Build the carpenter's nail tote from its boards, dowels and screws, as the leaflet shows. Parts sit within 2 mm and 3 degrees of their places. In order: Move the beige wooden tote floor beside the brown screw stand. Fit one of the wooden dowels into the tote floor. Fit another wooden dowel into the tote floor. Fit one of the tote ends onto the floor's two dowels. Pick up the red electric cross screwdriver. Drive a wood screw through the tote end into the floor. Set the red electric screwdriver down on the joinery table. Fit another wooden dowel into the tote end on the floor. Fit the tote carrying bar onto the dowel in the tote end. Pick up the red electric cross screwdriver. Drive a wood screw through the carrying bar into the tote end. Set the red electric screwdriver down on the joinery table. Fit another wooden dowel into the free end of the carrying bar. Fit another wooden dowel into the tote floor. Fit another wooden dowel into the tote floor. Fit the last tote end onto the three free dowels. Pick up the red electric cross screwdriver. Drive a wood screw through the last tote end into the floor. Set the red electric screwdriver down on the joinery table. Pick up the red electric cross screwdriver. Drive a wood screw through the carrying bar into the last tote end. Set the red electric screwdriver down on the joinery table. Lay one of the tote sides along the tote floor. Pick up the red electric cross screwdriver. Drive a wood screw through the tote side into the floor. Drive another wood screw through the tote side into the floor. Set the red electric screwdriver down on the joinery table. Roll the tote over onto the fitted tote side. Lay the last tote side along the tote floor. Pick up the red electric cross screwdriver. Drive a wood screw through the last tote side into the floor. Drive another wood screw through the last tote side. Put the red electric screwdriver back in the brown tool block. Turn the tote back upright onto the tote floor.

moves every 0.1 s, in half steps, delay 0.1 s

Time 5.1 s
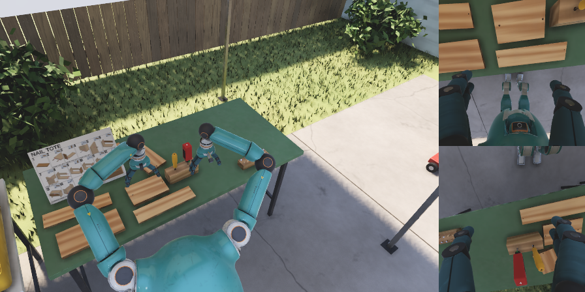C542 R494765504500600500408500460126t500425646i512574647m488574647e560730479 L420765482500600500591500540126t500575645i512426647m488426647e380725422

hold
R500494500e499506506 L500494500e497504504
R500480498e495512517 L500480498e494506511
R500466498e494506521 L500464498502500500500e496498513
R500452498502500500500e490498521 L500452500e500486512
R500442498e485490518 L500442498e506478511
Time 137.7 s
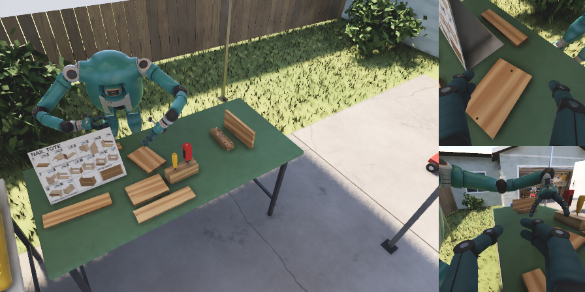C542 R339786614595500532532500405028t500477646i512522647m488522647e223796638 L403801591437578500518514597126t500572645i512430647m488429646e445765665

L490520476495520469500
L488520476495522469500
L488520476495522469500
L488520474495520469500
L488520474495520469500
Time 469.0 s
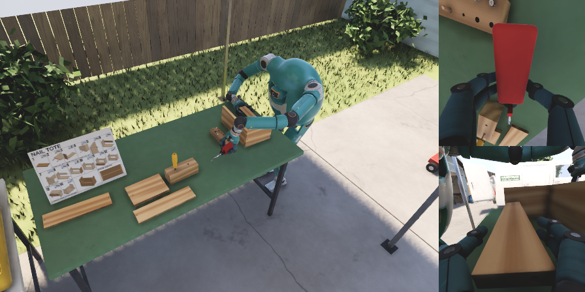C542 R565816691551500414414500449082t500450646i512549647m488549646e564805809 L524808585470595509574529439035t500526645i512474646m488474646e615754593

L495476532527476511500
L495476532527476507500
L492476533530478505500
L492478533530478505500
L493478531530480505500e512502492
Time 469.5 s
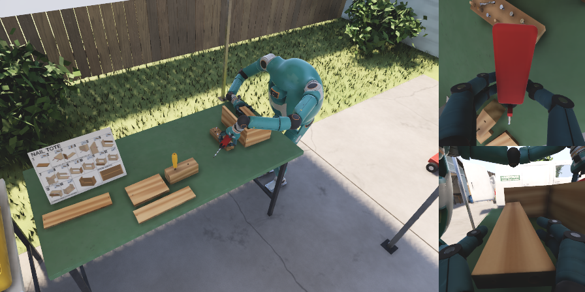C542 R565816691551500414414500449082t500450646i512549647m488549646e564805809 L522802594460588525582547467035t500526645i512474646m488474646e619757591

L493476531530480503500
L493476531530478503500
L494476534532478505500
L495478532532480503500
L493476531532482501500
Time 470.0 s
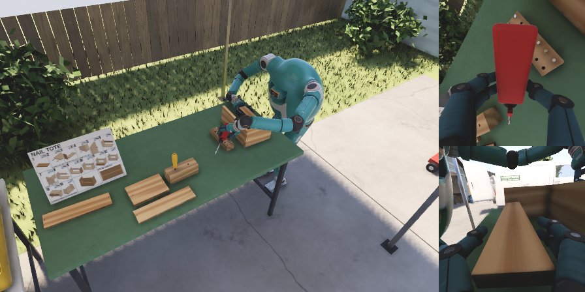C542 R565816691551500414414500449082t500450646i512549647m488549646e564805809 L519796603450577540584555498035t500526645i512474646m488474646e622759589

L493476531533484499500
L493480531533484498500t500461480i500533486
L492478533533486498500
L492478533533486498500
L492478533533484498500
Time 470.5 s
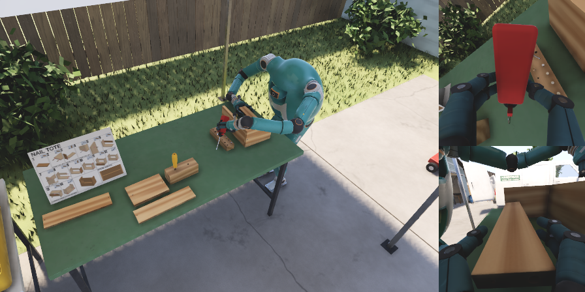C542 R565816691551500414414500449082t500450646i512549647m488549646e564805809 L517790612444564553582550527035t500526645i512474646m488474646e623763589

L493478531535484498500
L495476532535486498500
L495478532533488496500
L492478533534492494500
L490478533536494494500
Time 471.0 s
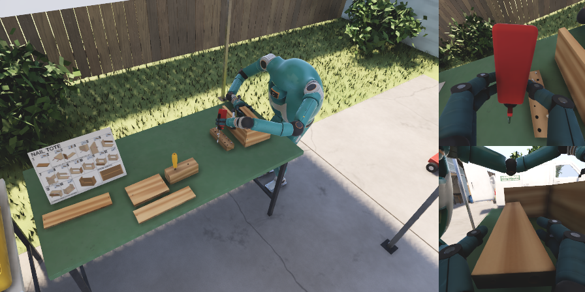C542 R565816691551500414414500449082t500450646i512549647m488549646e564805809 L515784621439547564579534550035t500526645i512474646m488474646e624768590

L490478533536494494500e495514507
L493478531536492492500
L494478534536492492500
L494480534536494492500
L493488529532494493500
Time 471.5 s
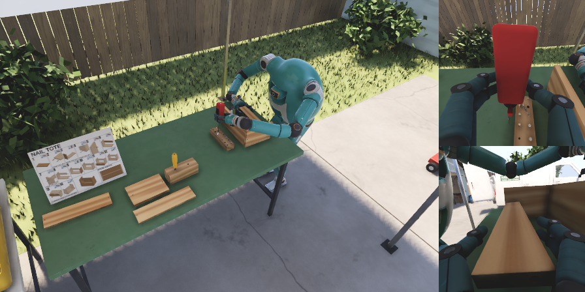C542 R565816691551500414414500449082t500450646i512549647m488549646e564805809 L512778630437528572577510563035t500526645i512474646m488474646e623773592

L494500523525496494500
L498516514515498496500
L499528506
L500522502
L500506500500500502500
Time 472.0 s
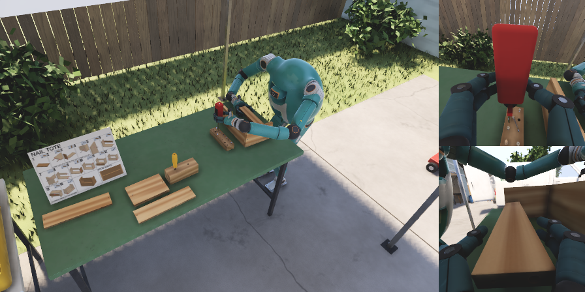C542 R565816691551500414414500449082t500450646i512549647m488549646e564805809 L511782634436521574576500565035t500526645i512474646m488474646e622779595

hold
hold
L500508498
L502518498498500498500
L502522498
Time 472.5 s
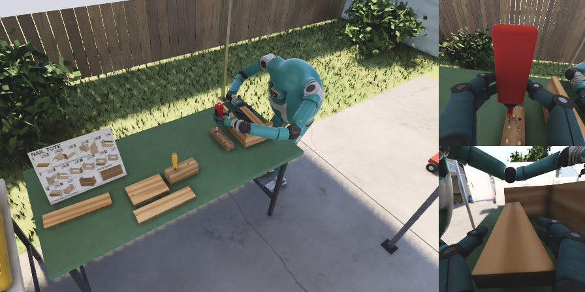C542 R565816691551500414414500449082t500450646i512549647m488549646e564805809 L511784633436521574576500565035t500526645i512474646m488474646e623780595

L502518498
L500512500
L498506502
L498504502
L500504502
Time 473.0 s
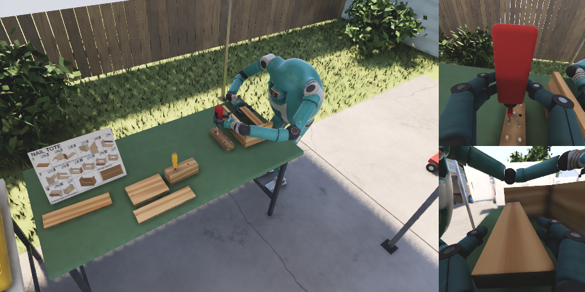C542 R565816691551500414414500449082t500450646i512549647m488549646e564805809 L511787633436521574576500565035t500526645i512474646m488474646e623782596

L500506500
L500506500
L500506500
L502510500
hold
